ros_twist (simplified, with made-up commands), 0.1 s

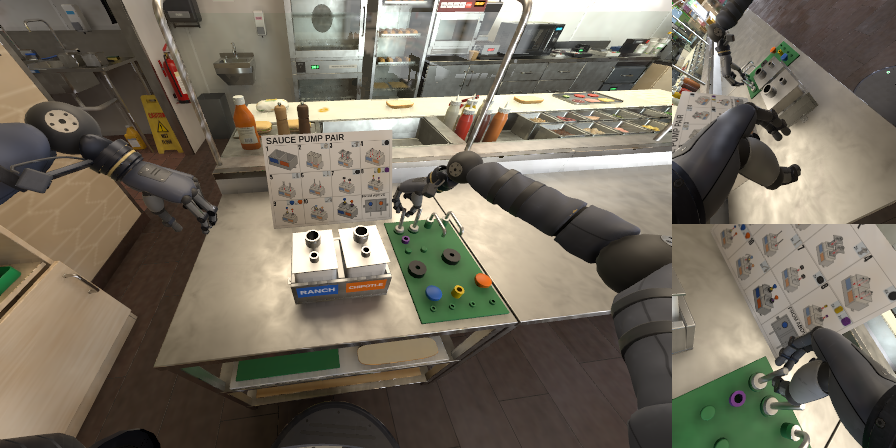R 665 -181 98, 0 0 -100, 71 70 0, 14, tips 16 35 123, 24 64 124, 6 64 124, -10 41 64, -21 39 58. L 441 322 232, -1 0 -100, -10 100 0, 44, tips 15 -17 124, 23 -76 126, 6 -77 125, -10 -40 66, -21 -39 59. Base. Camera 132 5 562, 71 4 -71, 6 -100 0

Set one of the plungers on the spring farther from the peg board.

right_twist: {linear: {x: 0.000, y: 0.000, z: 0.000}, angular: {x: 0.00, y: 0.00, z: 0.00}}
right_gripper: {position: 0.012}
right_thumb: {thumb_x: 0.002, thumb_y: 0.010, thumb_z: 0.004}
right_index: {index_x: 0.000, index_y: 0.000, index_z: 0.000}
right_middle: {middle_x: 0.000, middle_y: -0.010, middle_z: 0.003}
right_ring: {ring_x: 0.000, ring_y: 0.000, ring_z: 0.000}
right_little: {little_x: 0.000, little_y: 0.000, little_z: 0.000}
left_twist: {linear: {x: 0.000, y: 0.000, z: 0.000}, angular: {x: 0.00, y: 0.00, z: 0.00}}
left_gripper: {position: 0.044}
left_thumb: {thumb_x: 0.000, thumb_y: 0.000, thumb_z: 0.000}
left_index: {index_x: 0.000, index_y: 0.000, index_z: 0.000}
left_middle: {middle_x: 0.000, middle_y: 0.000, middle_z: 0.000}
left_ring: {ring_x: 0.000, ring_y: 0.000, ring_z: 0.000}
left_little: {little_x: 0.000, little_y: 0.000, little_z: 0.000}
cmd_vel: {linear: {x: 0.000, y: 0.000}, angular: {z: 0.00}}
